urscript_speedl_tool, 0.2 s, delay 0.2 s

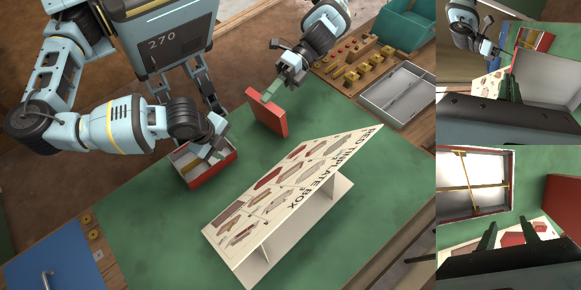R -36 617 347, 39 91 13, 60 -36 71, 48. L 78 533 445, -69 35 -63, 25 94 25, 0. Base. Camera 725, -8 86 50, 100 10 0

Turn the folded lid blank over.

speedl(in_tool([0.000, 0.000, 0.000, 0.00, 0.00, 0.00]), a=5) # right
rq_move(144) # right
speedl(in_tool([0.016, 0.022, -0.016, 1.00, -0.06, -0.01]), a=5) # left
rq_move(254) # left
set_base([0.000, 0.000, 0.00])
